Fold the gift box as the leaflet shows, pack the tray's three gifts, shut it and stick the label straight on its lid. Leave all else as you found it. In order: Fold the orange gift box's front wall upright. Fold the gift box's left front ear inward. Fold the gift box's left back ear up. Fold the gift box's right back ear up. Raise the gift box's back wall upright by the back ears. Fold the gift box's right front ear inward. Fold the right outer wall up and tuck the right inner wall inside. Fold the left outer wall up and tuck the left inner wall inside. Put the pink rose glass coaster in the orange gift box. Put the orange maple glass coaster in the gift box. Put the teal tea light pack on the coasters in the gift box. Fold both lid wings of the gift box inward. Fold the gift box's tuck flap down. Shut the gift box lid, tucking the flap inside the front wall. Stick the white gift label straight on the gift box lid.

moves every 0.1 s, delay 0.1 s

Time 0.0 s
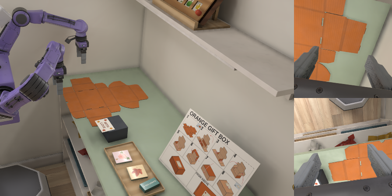C532 R404717602500600500457500590094e403665518 L415723707500600500457500590094e339651677

hold
R500498500 L500498500
R500493500e500494500 L500493500e500494500
R500487500e500486500 L500487500e500486500
R500480500e500479500 L500480500e500479500
R500474500e499476500 L499474500e500476500
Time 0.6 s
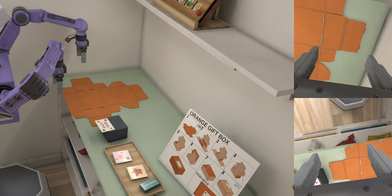C532 R404713602500600500457500590094e403661518 L415720707500600500457500590094e339646677

R500470500e498474500 L500470500e499475500
R499472500e499474500 L500472500e499475500
R499474500e499475500 L500474500e500475500
R500475500e500476500 L500475500e500476500
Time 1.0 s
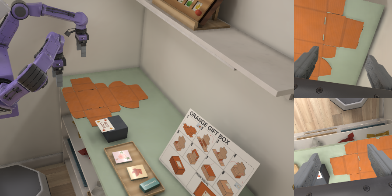C532 R404703602500600500457500590094e403651518 L415709707500600500457500590094e338637677

R500477500e500477500 L500477500e500476500
R500477500e500477500 L500477500e500476500
R500477500e500476500 L500477500e500476500
R500475500e500476500 L500475500e500476500
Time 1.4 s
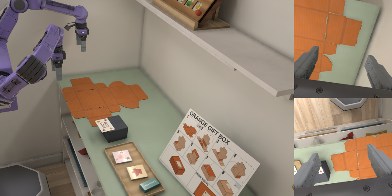C532 R404694602500600500457500590094e403642518 L415700707500600500457500590094e338628677

R500476500e500476500 L500476500e500476500
R500477500e500476500 L500477500e500476500
R500477500e500476500 L500477500e500476500
R499476500e500476500 L500477500e500476500
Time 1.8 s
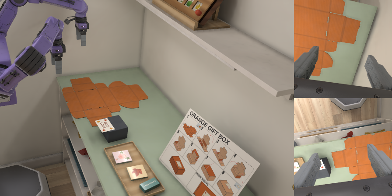C532 R404685602500600500457500590094e403633518 L415691707500600500457500590094e338619677

R499478500e501477500 L499478500e500476500
R500482500e502479500 L499482500e501476500
R500489500e502485500 L500489500e501483500
hold
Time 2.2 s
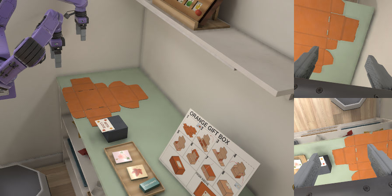C532 R404677602500600500457500590094e403625518 L415683707500600500457500590094e339611677

hold
L500499500
hold
hold
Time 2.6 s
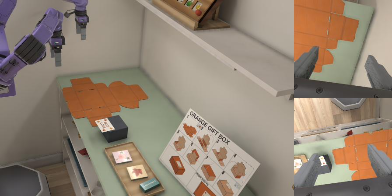C532 R404677602500600500457500590094e403625518 L415683707500600500457500590094e339610677

hold
B500500497
B500500488
B500500474
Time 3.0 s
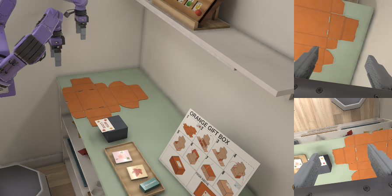C532 R404677601500600500457500590094e402625517 L416683706500600500458500591094e340610677

R500500498 L501499498 B500500460
B500500448
L501499497 B500500438
L501500498 B500500431
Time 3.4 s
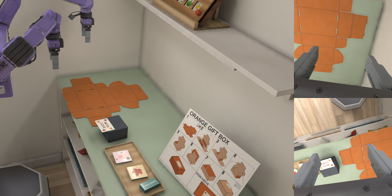C532 R404677590500600500469500595094e389625504 L429683692500600500470500595094e351610672

R500499499 B500500427
B500500426
B500500428
B500500433
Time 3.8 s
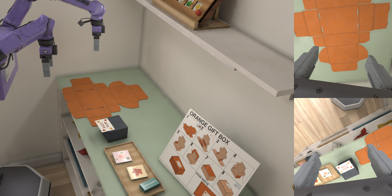C532 R400677570500600500491500600094e367625490 L448683664500600500491500600094e367611662

B500500440
B500500450
B500500462
R500500502 L500500502 B500500475
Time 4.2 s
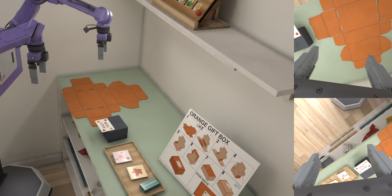C532 R394677555500600500508500600094e350625483 L457683640500600500508500600094e377611653

B501500489
R501500502 L499500503 B508500498
B522500501
B537500501
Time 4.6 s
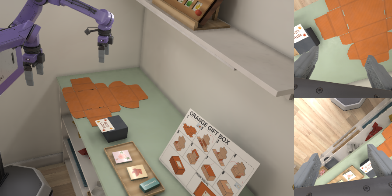C532 R394676553501600500511500599094e352625482 L460682636500600500512500599094e382610651

L507503499 B548500501
B551500501
B546500500
B535500500
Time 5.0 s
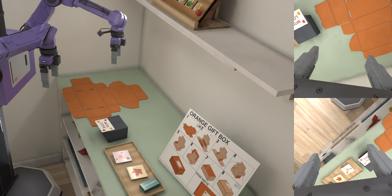C532 R417677551500600500511500599094e373625480 L482684634500600500511500599094e402610649

B519500500
B505500503
B499500512
B498500526
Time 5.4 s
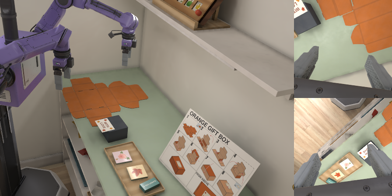C532 R423677550500600500511500599094e379625480 L488683634500600500511500599094e406610649

L501501502 B499500539
R503501503 B500500550
B501500559
L499500502 B501500566
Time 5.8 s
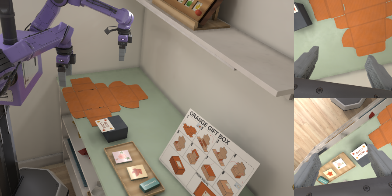C532 R428677561500600500498500600094e395625486 L481683652500600500498500600094e397610658

B500500572
R499499500 B500500575
B500500577
B500500576
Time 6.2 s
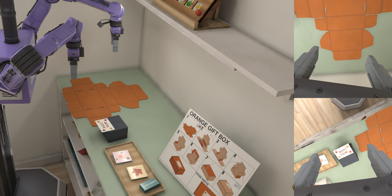C532 R432677580500600500476500597094e417625500 L465683680500600500477500597094e382610668

B500500573
L499499500 B500500568
B500500561
L500499499 B500500552
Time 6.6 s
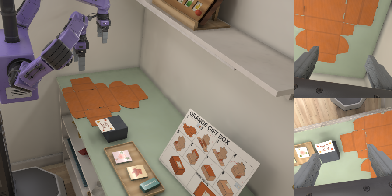C532 R433677600500600500456500590094e435625518 L443683705500600500456500590094e365610675

B500500541
B500500529
L501500498 B500500517
R501500498 L502500498
